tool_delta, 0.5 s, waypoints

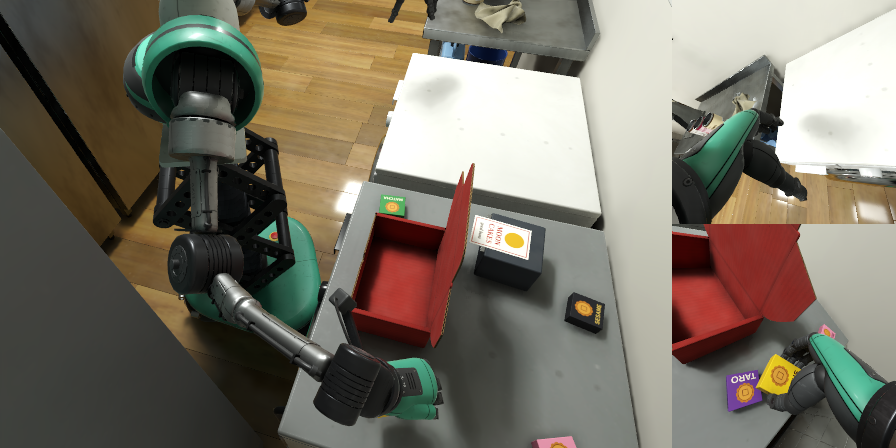R 92 631 168, -11 99 7, 98 9 20, 53, tips 15 10 125, 21 78 125, 4 78 125, -13 78 121, -28 74 109. L 216 518 1137, 0 100 0, -98 0 -19, 96, tips 15 12 123, 21 -106 124, 4 -106 125, -12 -107 122, -28 -104 102. Base. Camera 720, 0 79 61, 100 0 0

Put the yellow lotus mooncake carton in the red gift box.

R600477465500501513485t500516498i500492499m500495499r500498500l500500500 L500500500 B500500500
